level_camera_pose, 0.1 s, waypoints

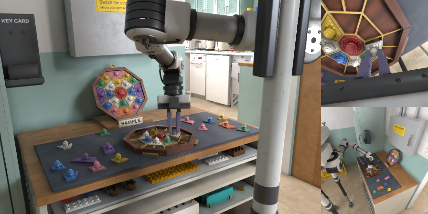R 40 309 904, 0 98 -21, 100 1 2, 15. Base. Camera 365, -1 24 97, 100 3 0
R510577476500598479600501502015 B500500500

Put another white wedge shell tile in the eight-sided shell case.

R510577476500598479600501502000
